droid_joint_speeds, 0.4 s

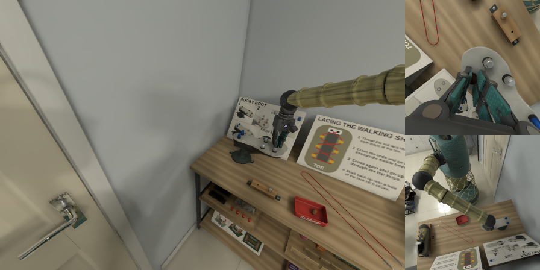R joints 123 16 38 78 -46 -63 21, 885 -115 177, 1 -1 -100, -26 97 -1, 13. Torso joints 605. Camera 134 29 672, 78 28 -56, 34 -94 0

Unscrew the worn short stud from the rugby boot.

[-0.16, 0.16, 0.34, -0.01, -0.33, -0.19, -1.92, 1.00, 0.003]
